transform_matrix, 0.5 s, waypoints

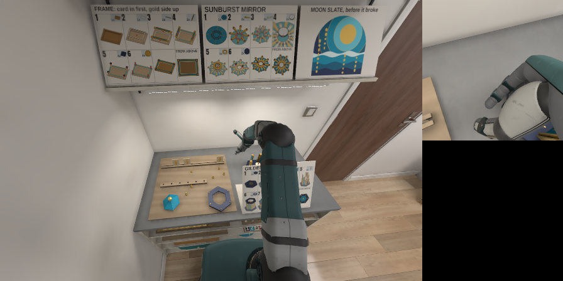R 694 -10 977, -7 47 -88, 62 -67 -41, 8, tips 15 30 124, 16 63 125, 7 44 74. Base. Camera 23 174 1706, 74 1 -68, 1 -100 0
matrix: 0.779 0.623 -0.070 0.694 0.576 -0.667 0.474 -0.010 0.249 -0.409 -0.878 0.977; gripper: 0.008; thumb: 0.015 0.030 0.124; index: 0.016 0.063 0.125; middle: 0.007 0.044 0.074
base: 0.000 0.000 0.000

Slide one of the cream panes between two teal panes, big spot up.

matrix: 0.087 0.990 -0.110 0.705 0.991 -0.076 0.108 0.070 0.098 -0.118 -0.988 0.971; gripper: 0.009; thumb: 0.016 0.030 0.124; index: 0.016 0.064 0.125
